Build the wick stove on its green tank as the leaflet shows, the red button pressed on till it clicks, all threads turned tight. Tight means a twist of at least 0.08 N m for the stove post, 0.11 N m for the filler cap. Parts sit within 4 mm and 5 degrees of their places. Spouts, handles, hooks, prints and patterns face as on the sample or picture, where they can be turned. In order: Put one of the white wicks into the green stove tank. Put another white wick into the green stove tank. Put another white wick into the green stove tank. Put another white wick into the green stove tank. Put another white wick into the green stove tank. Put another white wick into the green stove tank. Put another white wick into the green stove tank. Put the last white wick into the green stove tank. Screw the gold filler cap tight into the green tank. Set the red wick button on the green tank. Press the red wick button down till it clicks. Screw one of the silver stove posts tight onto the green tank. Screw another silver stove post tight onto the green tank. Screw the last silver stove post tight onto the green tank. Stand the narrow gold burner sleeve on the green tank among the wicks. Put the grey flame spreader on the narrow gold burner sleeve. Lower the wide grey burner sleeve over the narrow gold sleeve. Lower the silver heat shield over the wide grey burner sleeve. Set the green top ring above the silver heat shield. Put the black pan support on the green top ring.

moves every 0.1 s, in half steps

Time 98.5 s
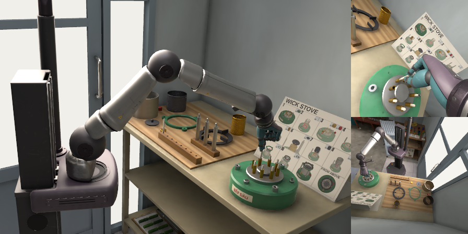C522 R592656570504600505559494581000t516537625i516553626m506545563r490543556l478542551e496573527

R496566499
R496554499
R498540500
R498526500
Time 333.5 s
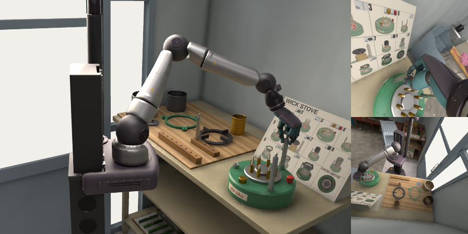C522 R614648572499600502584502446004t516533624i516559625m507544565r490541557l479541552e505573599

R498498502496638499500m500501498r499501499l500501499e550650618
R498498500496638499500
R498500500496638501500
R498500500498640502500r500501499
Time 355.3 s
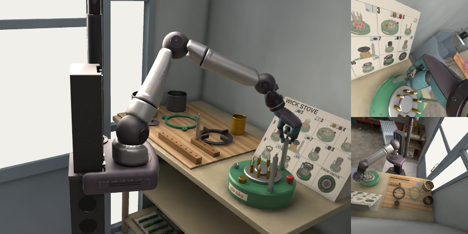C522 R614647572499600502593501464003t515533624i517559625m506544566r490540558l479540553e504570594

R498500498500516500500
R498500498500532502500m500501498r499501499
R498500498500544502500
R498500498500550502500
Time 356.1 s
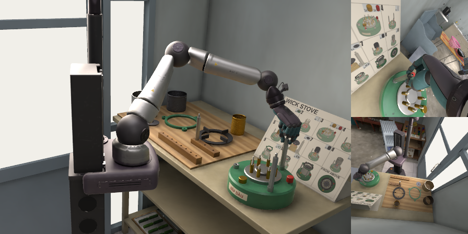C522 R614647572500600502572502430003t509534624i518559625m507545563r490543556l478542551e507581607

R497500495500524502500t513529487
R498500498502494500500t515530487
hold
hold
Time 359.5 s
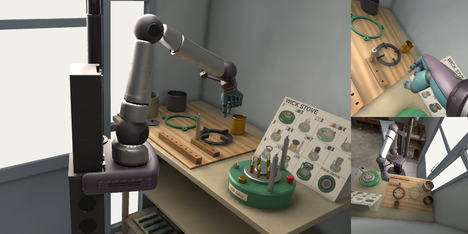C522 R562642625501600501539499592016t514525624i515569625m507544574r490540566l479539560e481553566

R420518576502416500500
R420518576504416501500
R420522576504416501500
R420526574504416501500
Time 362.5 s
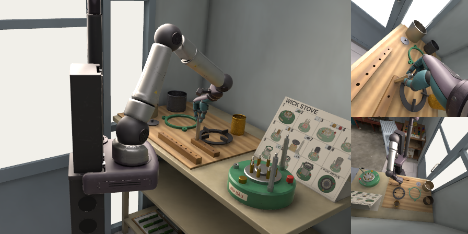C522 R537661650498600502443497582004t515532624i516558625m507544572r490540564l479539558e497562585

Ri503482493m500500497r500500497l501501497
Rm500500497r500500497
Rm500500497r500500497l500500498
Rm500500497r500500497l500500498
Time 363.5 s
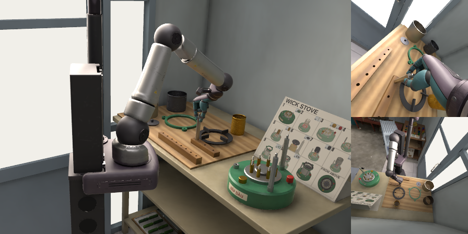C522 R537660650498600503443497582004t515532624i516557625m507544564r491541557l479541552e497562585

R502442488
R511440464500498500500
R525442436500496500500r500502499
R537450405500494500500
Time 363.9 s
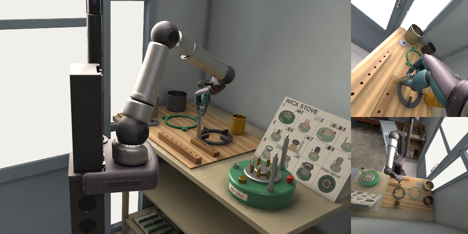C522 R538651646498600503443497582005t515532624i516558625m507545563r490542556l478541551e494559580

R545458385500494500500
R550466373500492500500e499490465
R550472369500492500500e503494472
R551478367500492500500
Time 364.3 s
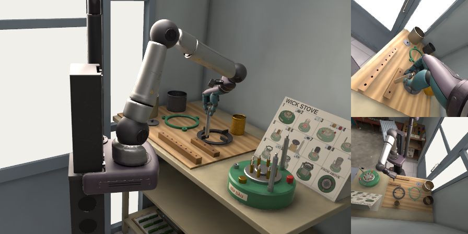C522 R546645627498600503440496580005t515532624i516558625m507545563r490543556l478541551e494557574

R551478367500492500500
R551480365
R551480365500492502500
R553480366500492502500
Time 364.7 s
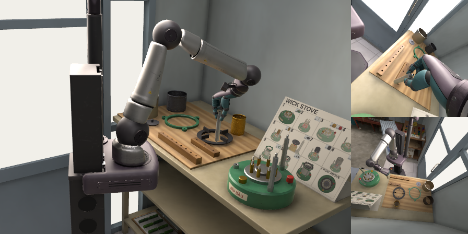C522 R554641606498600503437496577005t515532624i516558625m507545563r490543556l478541551e497557570

R553480366500492502500
R553482366500494500500e543512488
R551488365500494500500
R547500377500494500500
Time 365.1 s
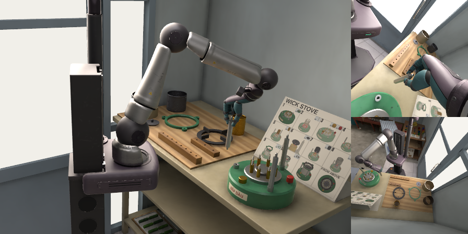C522 R563638586497600504434496575005t515532624i516558625m507545563r490543556l478541551e503559568

R540512392500494500500
R528524420500494500500
R518530451
R507526477
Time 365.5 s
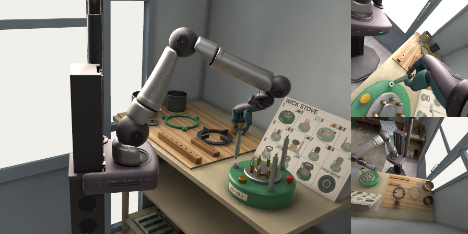C522 R569641571497600504431495573005t515532624i516558625m507545563r490543556l478541551e511562565

R502516490
hold
hold
hold
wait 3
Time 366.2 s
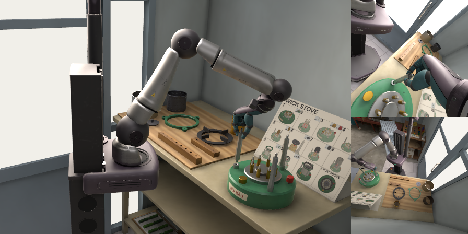C522 R569643570497600503431496572005t515532624i516558625m507545563r490543556l478541551e512562565

hold
R498502500
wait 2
R500510500
R500520500
R500526500
R500526500
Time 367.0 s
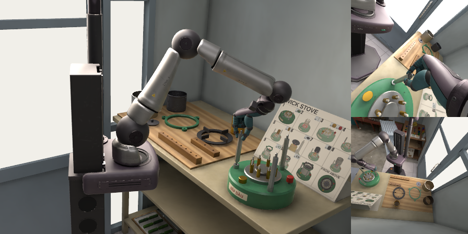C522 R569645570497600503431495572005t515532624i516558625m507545563r490543556l478541551e513563566

R498518500
hold
hold
hold
R500506500496500497500
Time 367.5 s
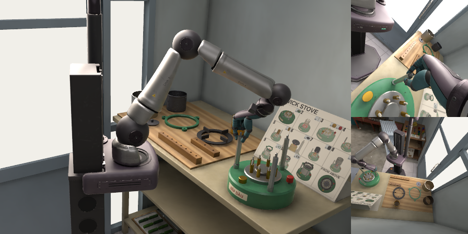C522 R569647571497600503431495572004t515533624i516558625m507545563r490543556l478541551e513563566

R500506500493500493500
R500504500493500493500
hold
hold
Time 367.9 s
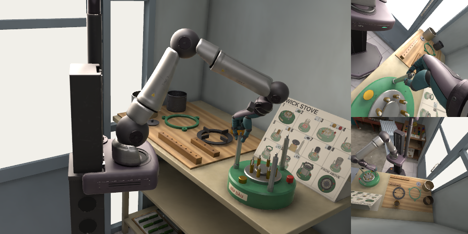C522 R569647571500600501431499572004t515533624i516558625m507545563r490543556l478541551e512562566

hold
R500506498500516500500
R500506498500536500500t502520493i503480492e485492501
R502506498500572498500
R502506498498602498500
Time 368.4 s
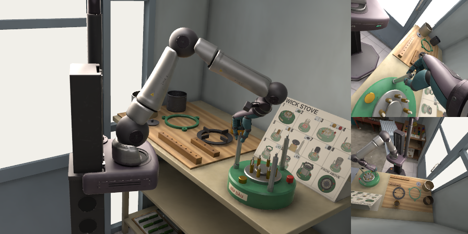C522 R569647571500600500443500582004t515533624i516558625m507545563r490543556l478541551e510561566

R502506498500626498500
R503504496500636500500
R503506496500642500500
R503506496500642500500
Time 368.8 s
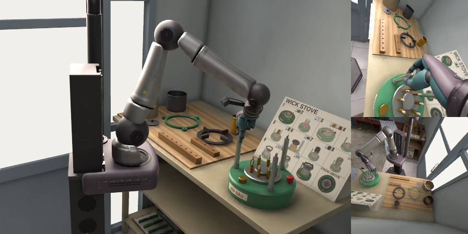C522 R569647571500600500508500600004t515532624i516558625m507545563r490543556l478541551e496555563

R503506495500640498500
R501506494502634498500
R501506494502616498500
R499506494500594498500
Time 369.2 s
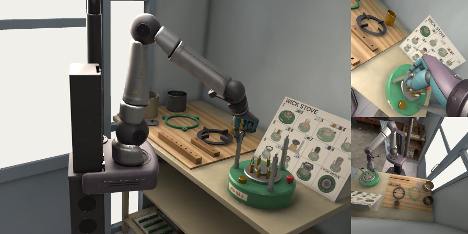C522 R570647571499600500567501574004t515532624i516558625m507545563r490543556l478541551e477551556

R499506494500578498500
R499506494500568498500
R499506494500564498500
R499506494500562498500
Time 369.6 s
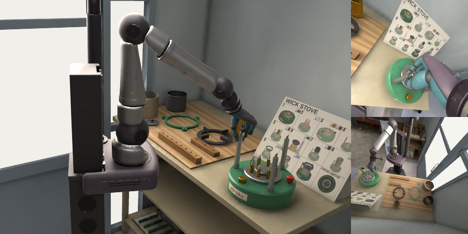C522 R570647571500600500594500535004t515533624i516558625m507545563r490543556l478541551e470551551

R499506494500560500500
R499506496500558500500
R499506496500558500500
R499506496498564500500
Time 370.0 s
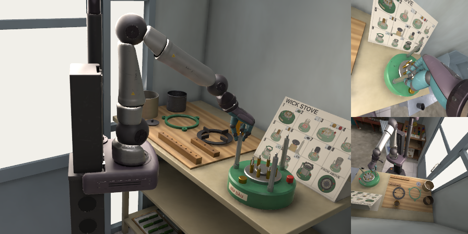C522 R570647571500600501600500508004t515533624i516558625m507545563r490543556l478541551e468551550

R499506494498574500500
R499506494498582500500
R499506494498594500500
R497506493498612500500
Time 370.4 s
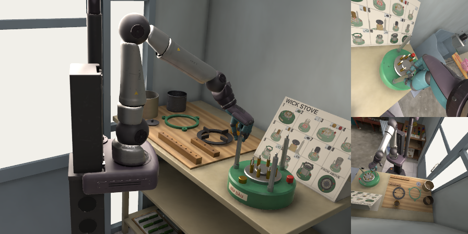C522 R570647571500600501595500470004t515533624i516558625m507545563r490543556l478541551e471551552

R497506493498626500500
R497504495498636500500e579516583
R497506495498640500500
R495506497500642500500
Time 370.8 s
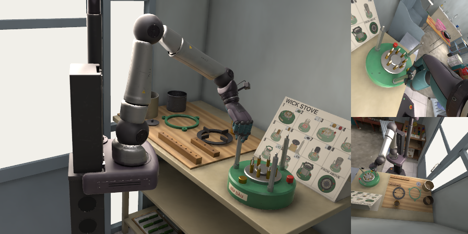C522 R570647570500600501548501412004t515532624i516558625m507545563r490543556l478541551e483552563

R495506497500642500500
R496506497500644500500
R496506499500626502500
R496504499500588502500
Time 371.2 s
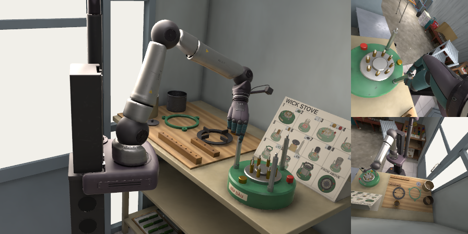C522 R570647570501600500475501403004t515532624i516558625m507545563r490543556l478541551e496558576

hold
hold
hold
hold
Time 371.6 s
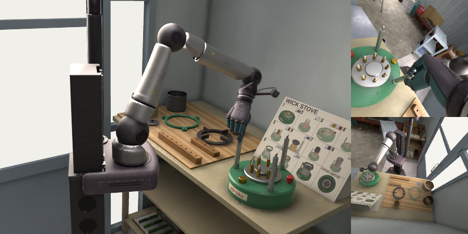C522 R569647570501600500456500410004t515532624i516558625m507545563r490543556l478541551e500560578

R498500498500500500500
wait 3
Rt502519493i503481492
R498504500500496500500t501509497i501491497
R498506500502490500500t500499500i500501500
R498506500502482500500t500498500i500502500
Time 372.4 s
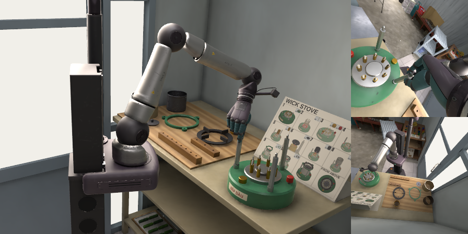C522 R569647570501600500458500409005t515531624i516559625m507545563r490543556l478541551e500560578

R498504500502468500500t500496500i500504500
R498502500500434500500t500494500i499507500m500499503r500498502l500499502
R498498498500398500500t500496500i499508499r500499504l501497503
R498496498500370500500t500499501i499505500m499499507r500498507l501498505
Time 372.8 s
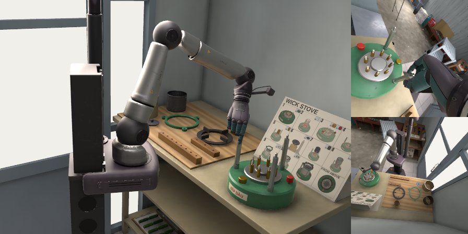C522 R570647570500600500478500402012t515527624i515564625m507545564r490542557l478541552e495557575

R498496498498358500500t500501500i500501500l500499503
R498498498498352498500m500500503r500500504l500500502
R498498500498352498500m500500502r500500502l500500502
R498500500500358498500m500500502r500500502
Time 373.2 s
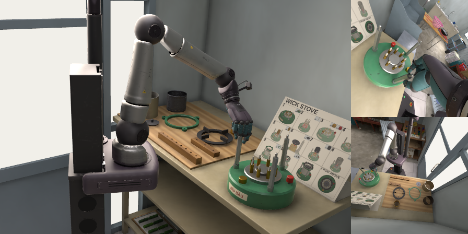C522 R570647570500600500560500420013t515527624i515567625m506544570r490541563l478539556e480552561

R498500500500366498500r500500502
R498500500500384498500m500500502r500500502l501500502
R498500498500406498500m500500502r500499501
R500500498500422498500m500500502r500499501
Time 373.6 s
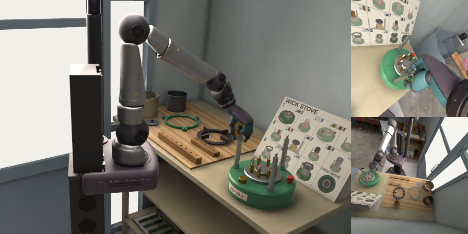C522 R569647571499600500597501475013t515527624i515567625m506543572r490541566l479539559e470551551

R500500498500432498500m500500502l500500501
R501500496500436498500
R501500496500438498500
R501502496498438498500
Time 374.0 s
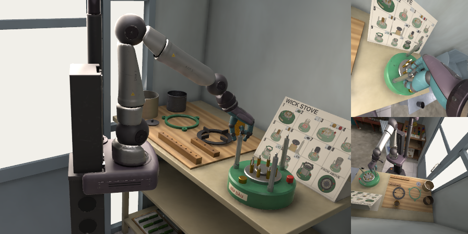C522 R569647570499600500599501510013t515527624i515567625m506543574r490540566l479539560e468551549

R500502498500438498500
R500500500500438498500
R500500500500436498500
R502500500500428498500
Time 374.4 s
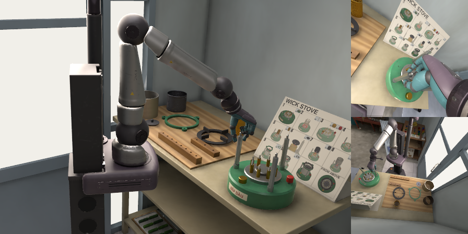C522 R569647570499600500591501542013t515527624i515567625m506543574r490540566l479539560e470551551

R502500500500416498500
R502500500502404498500e576508558
R502498502502386498500
R500500502502370498500
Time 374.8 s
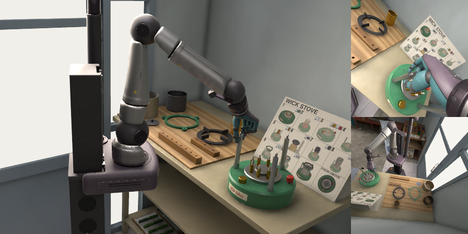C522 R569647570500600499560501580013t515527624i515567625m506543574r490540566l479539560e481552559

R500500500502358498500
R498502498502354500500e632542543
R496502497502352500500
R496504497500358502500
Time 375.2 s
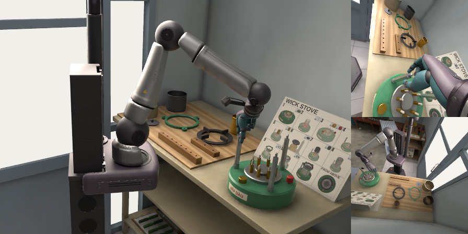C522 R570646571501600500487501599013t515527624i515567625m506543574r490540566l479539560e501558567

R496502497500396502500
R496502497500440502500
hold
hold
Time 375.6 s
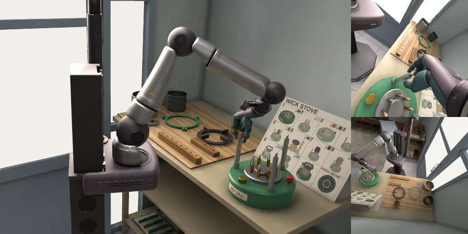C522 R569647571501600500445500583013t515527624i515567625m506543574r490540566l479539560e509561568

hold
hold
R498502500500502500500t500504500i500495500
R498502500500504500500
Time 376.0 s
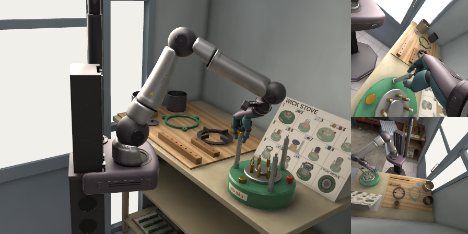C522 R569647571500600500444500583012t515528624i515566625m506543574r490540566l479539560e509562568

R498502500500508500500i500495500
R498500498500512500500t500503500i500495500
R498500498502518500500t500503500i500495500
R498500498502530500500t500501500i501495500e485494501
